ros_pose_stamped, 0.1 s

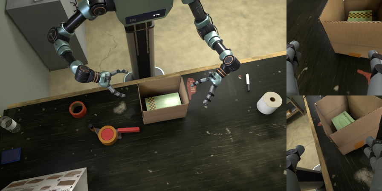R 401 -208 234, 16 83 -53, 86 -38 -34, 118, tips 0 -68 146, 12 67 147, -12 68 147. L 550 196 181, 27 -78 -57, -96 -14 -26, 126, tips 0 76 145, 12 -74 147, -12 -74 147. Base. Camera 1084 -205 1318, -47 7 -88, 24 97 -5
right_pose: {position: {x: 0.4008, y: -0.2078, z: 0.2343}, orientation: {x: -0.774, y: -0.410, z: -0.302, w: 0.376}}
right_gripper: {position: 0.1181}
right_thumb: {thumb_x: 0.0000, thumb_y: -0.0677, thumb_z: 0.1459}
right_index: {index_x: 0.0115, index_y: 0.0675, index_z: 0.1472}
right_middle: {middle_x: -0.0115, middle_y: 0.0676, middle_z: 0.1471}
left_pose: {position: {x: 0.5497, y: 0.1964, z: 0.1805}, orientation: {x: 0.632, y: -0.621, z: 0.416, w: 0.206}}
left_gripper: {position: 0.1261}
left_thumb: {thumb_x: 0.0000, thumb_y: 0.0755, thumb_z: 0.1452}
left_index: {index_x: 0.0115, index_y: -0.0738, index_z: 0.1466}
left_middle: {middle_x: -0.0115, middle_y: -0.0737, middle_z: 0.1466}
base: {forward: 0.0000, left: 0.0000, turn_left: 0.000}

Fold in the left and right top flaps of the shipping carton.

right_pose: {position: {x: 0.4011, y: -0.1940, z: 0.1902}, orientation: {x: -0.776, y: -0.411, z: -0.299, w: 0.374}}
right_gripper: {position: 0.1150}
right_thumb: {thumb_x: 0.0000, thumb_y: -0.0676, thumb_z: 0.1449}
right_index: {index_x: 0.0115, index_y: 0.0665, index_z: 0.1472}
right_middle: {middle_x: -0.0115, middle_y: 0.0667, middle_z: 0.1471}
left_pose: {position: {x: 0.5487, y: 0.1891, z: 0.1756}, orientation: {x: 0.632, y: -0.622, z: 0.415, w: 0.206}}
left_thumb: {thumb_x: 0.0000, thumb_y: 0.0751, thumb_z: 0.1452}
left_index: {index_x: 0.0115, index_y: -0.0741, index_z: 0.1464}
left_middle: {middle_x: -0.0115, middle_y: -0.0733, middle_z: 0.1471}
base: {forward: -0.0002, left: 0.0002, turn_left: 0.000}
